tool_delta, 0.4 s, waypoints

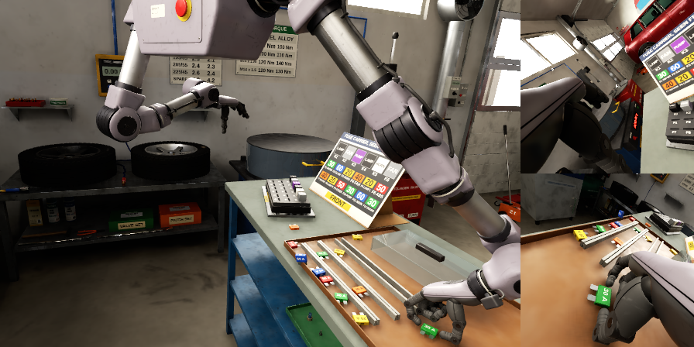R 388 506 574, -11 99 -9, -61 0 79, 21, tips 16 22 107, 23 73 109, 5 43 74, -11 40 66, -27 38 60. L -89 199 1301, 25 88 41, -65 46 -60, 96, tips 15 12 123, 26 -105 124, 5 -106 125, -16 -106 122, -40 -102 103. Base. Camera 508, 2 29 96, 100 -5 0

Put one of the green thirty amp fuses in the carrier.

R500502501500500500494t499504501i499494501m500500500r500500500l500500499 L499500500 B500500500
